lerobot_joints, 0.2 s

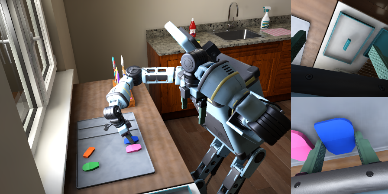R joints 119 34 -108 86 -65 87 57, 480 -187 20, -40 7 -91, -16 -99 0, 51. L joints 156 49 -82 108 -50 115 -110, 353 238 385, 0 0 -100, 0 100 0, 110. Torso joints 415. Base. Camera 810 948 903, -32 -83 -47, -92 38 -6
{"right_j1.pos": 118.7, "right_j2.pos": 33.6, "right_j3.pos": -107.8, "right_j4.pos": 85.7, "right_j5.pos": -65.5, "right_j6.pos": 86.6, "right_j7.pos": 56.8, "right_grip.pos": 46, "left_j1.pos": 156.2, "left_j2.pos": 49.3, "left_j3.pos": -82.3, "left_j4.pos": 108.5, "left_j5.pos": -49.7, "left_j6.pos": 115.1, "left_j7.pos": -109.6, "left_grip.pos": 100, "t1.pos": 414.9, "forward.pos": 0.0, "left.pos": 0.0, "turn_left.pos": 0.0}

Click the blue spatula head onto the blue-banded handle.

{"right_j1.pos": 118.7, "right_j2.pos": 33.5, "right_j3.pos": -107.8, "right_j4.pos": 85.7, "right_j5.pos": -65.5, "right_j6.pos": 86.6, "right_j7.pos": 56.8, "right_grip.pos": 37, "left_j1.pos": 156.2, "left_j2.pos": 49.3, "left_j3.pos": -82.3, "left_j4.pos": 108.5, "left_j5.pos": -49.6, "left_j6.pos": 115.1, "left_j7.pos": -109.6, "left_grip.pos": 100, "t1.pos": 414.9, "forward.pos": 0.0, "left.pos": 0.0, "turn_left.pos": 0.0}
